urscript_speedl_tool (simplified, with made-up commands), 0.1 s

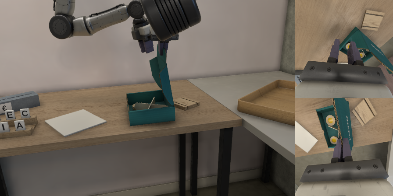R 50 128 926, -8 94 34, 99 4 13, 2. L -7 146 1108, 19 97 13, 58 0 -82, 24. Base. Camera 1181, -1 32 95, 100 4 0

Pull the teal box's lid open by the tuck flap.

right: speedl(in_tool([0.004, -0.041, 0.019, 0.00, 0.00, 0.00]), a=5)
right: rq_move(254)
left: speedl(in_tool([-0.079, -0.014, -0.010, -0.06, 0.00, 0.26]), a=5)
left: rq_move(190)
set_base([0.000, 0.000, 0.00])
